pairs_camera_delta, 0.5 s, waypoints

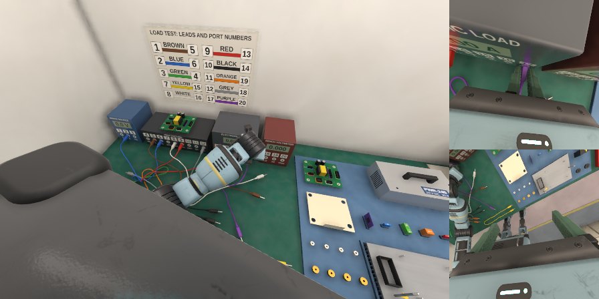R 340 -2 170, 0 68 73, 89 34 -32, 110. L 103 32 743, 10 21 97, 98 16 -14, 15. Base. Head 28 47. Camera 616, 0 -68 -73

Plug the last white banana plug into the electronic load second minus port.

R: position x=+0 y=+0 z=+0 | L: position x=-1 y=-3 z=-13 rotation rx=+0.5 ry=+0.4 rz=+0.4 grip=+9
